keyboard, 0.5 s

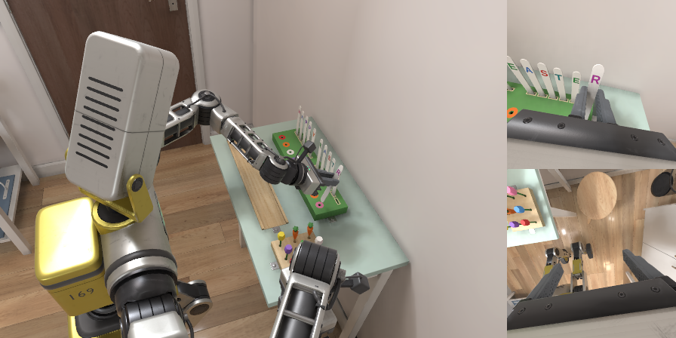R 92 686 267, 0 100 0, 37 0 -93, 110. L 235 794 725, 84 46 27, 31 -1 -95, 17. Base. Camera 947, 1 72 69, 100 -1 0

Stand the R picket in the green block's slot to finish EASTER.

L> d29 f17 w9 i4 l14 x17
